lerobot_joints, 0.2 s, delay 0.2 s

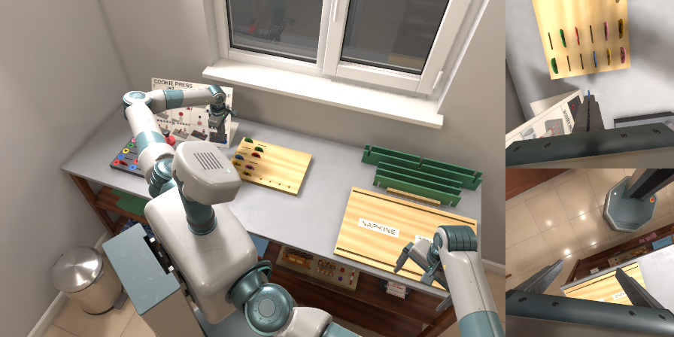R joints 106 71 -93 122 -79 98 -128, 469 -393 334, 0 0 -100, 0 100 0, 128. L joints 62 82 -79 91 -95 73 -50, 481 639 104, 0 0 -100, -86 -51 0, 1. Torso joints 723. Base. Camera -101 -451 1330, 36 53 -77, 80 -60 -4
{"right_j1.pos": 105.6, "right_j2.pos": 71.1, "right_j3.pos": -92.5, "right_j4.pos": 122.0, "right_j5.pos": -79.2, "right_j6.pos": 97.6, "right_j7.pos": -128.5, "right_grip.pos": 100, "left_j1.pos": 62.1, "left_j2.pos": 82.0, "left_j3.pos": -78.7, "left_j4.pos": 91.3, "left_j5.pos": -94.5, "left_j6.pos": 73.5, "left_j7.pos": -49.6, "left_grip.pos": 1, "t1.pos": 722.7, "forward.pos": 0.0, "left.pos": 0.0, "turn_left.pos": 0.0}

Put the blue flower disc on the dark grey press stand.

{"right_j1.pos": 105.6, "right_j2.pos": 71.0, "right_j3.pos": -92.5, "right_j4.pos": 121.9, "right_j5.pos": -79.2, "right_j6.pos": 97.6, "right_j7.pos": -128.5, "right_grip.pos": 100, "left_j1.pos": 58.1, "left_j2.pos": 90.8, "left_j3.pos": -79.4, "left_j4.pos": 86.7, "left_j5.pos": -88.5, "left_j6.pos": 68.5, "left_j7.pos": -63.4, "left_grip.pos": 0, "t1.pos": 722.7, "forward.pos": -0.1, "left.pos": 0.1, "turn_left.pos": 0.0}
